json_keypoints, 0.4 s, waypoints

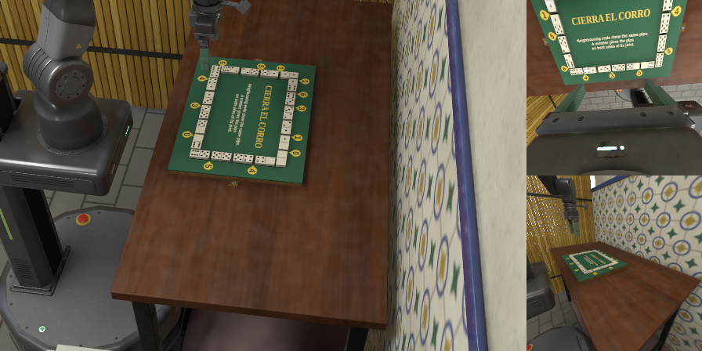R 356 221 219, 0 0 -100, 1 -100 0, 110. Base. Camera 659 -1175 1373, -8 66 -75, 99 13 1
{"arm": {"points": [356.2, 220.6, 339.4, 356.1, 285.7, 219.4, 356.9, 155.7, 219.3]}, "base": [0.0, 0.0, 0.000]}

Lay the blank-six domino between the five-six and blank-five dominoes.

{"done": true}
